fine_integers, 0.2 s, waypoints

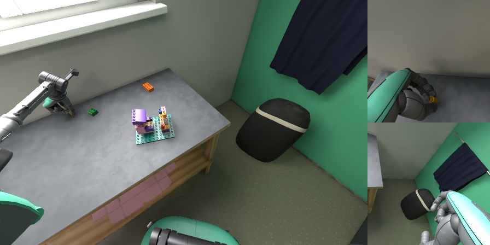R 380 -298 355, 1 0 -100, 100 0 1, 28, tips 16 17 107, 16 76 108, 7 43 74, -10 40 66, -22 40 59. L 513 676 23, 0 0 -100, -5 -100 0, 9, tips 15 -33 125, 24 -57 126, 6 -57 126, -10 -40 66, -22 -39 60. Base. Head 12 40. Camera 175 18 507, 59 16 -79, 20 -98 -5
37959,-29809,35546,22215,22157,92,2754,1600,1721,10665,1631,7612,10771,663,4338,7417,-968,4006,6607,-2167,3960,5917,51299,67628,2304,-31377,729,71,920,1514,-3284,12526,2430,-5730,12642,606,-5678,12647,-1002,-3998,6572,-2171,-3928,5953,0,0,0,2101,6968

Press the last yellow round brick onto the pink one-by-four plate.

37974,-29800,35538,22217,22159,90,2770,1527,1673,10665,1629,7570,10768,665,4306,7360,-968,4009,6589,-2153,3961,5920,51305,67611,2241,-31382,732,77,0,1614,-4284,12126,2330,-5430,12342,606,-5378,12347,-1002,-4098,6372,-2071,-3928,5753,-9,3,1,2097,6966
